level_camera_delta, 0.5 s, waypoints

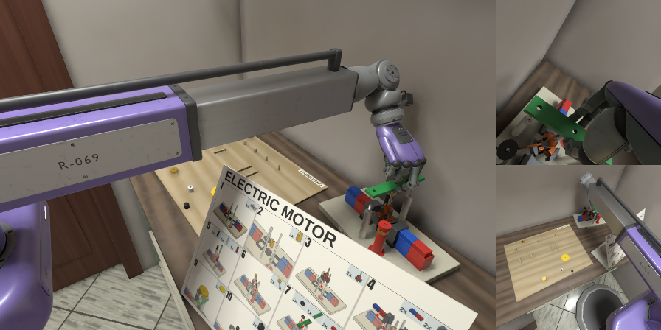R 321 411 513, -1 100 0, 37 1 -93, 21, tips 15 28 122, 24 63 123, 6 64 122, -8 28 64, -17 31 56. Base. Camera 584, -2 57 82, 100 3 0

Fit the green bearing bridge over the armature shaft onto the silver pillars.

R500507500502501498485t504524491i498486496m500489495r500500499l501500501 B500500500
